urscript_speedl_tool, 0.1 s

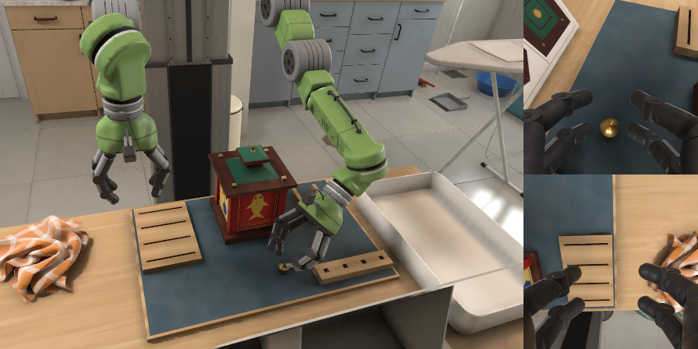R -190 466 578, 0 100 0, -94 0 -33, 54, tips 18 -35 147, 18 35 147, -18 35 147, -18 -35 147. L 98 617 577, -59 69 -42, -58 0 82, 34, tips 18 25 146, 18 -25 146, -18 -25 146, -18 25 147. Base. Camera 679, 5 59 81, 100 -8 0

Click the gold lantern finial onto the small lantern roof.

speedl(in_tool([0.000, 0.000, 0.000, 0.00, 0.00, 0.00]), a=5) # right
rq_move(147) # right
set_thumb([0.000, 0.000, 0.000]) # right
set_index([0.000, 0.000, 0.000]) # right
set_middle([0.000, 0.000, 0.000]) # right
set_ring([0.000, 0.000, 0.000]) # right
speedl(in_tool([-0.034, -0.001, 0.051, 0.00, 0.00, 0.00]), a=5) # left
rq_move(185) # left
set_thumb([0.000, 0.000, 0.000]) # left
set_index([0.000, 0.000, 0.000]) # left
set_middle([0.000, 0.000, 0.000]) # left
set_ring([0.000, 0.000, 0.000]) # left
set_base([0.000, 0.000, 0.00])
